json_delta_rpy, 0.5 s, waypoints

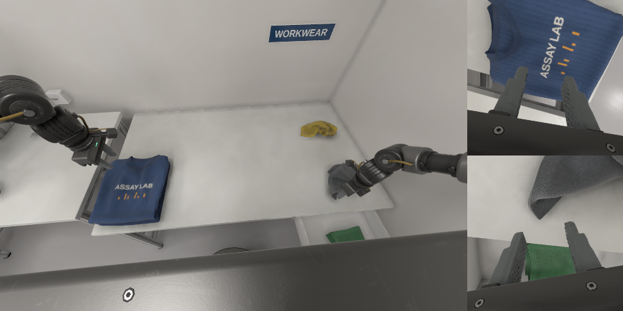R 379 -533 837, 0 0 -100, 35 -94 0, 45. L 496 406 1061, 14 0 -99, -99 -1 -14, 40. Base. Head -5 55. Camera 122 -6 1573, 57 -5 -82, -9 -100 0

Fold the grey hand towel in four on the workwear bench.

{"right": {"position": {"x": 7.8, "y": 6.1, "z": -11.4}, "rotation": {"roll": 0.0, "pitch": 0.0, "yaw": 2.5}}, "left": {"position": {"x": 0.1, "y": 0.0, "z": -0.1}}, "head": {"pan": 0.2, "tilt": -0.1}}
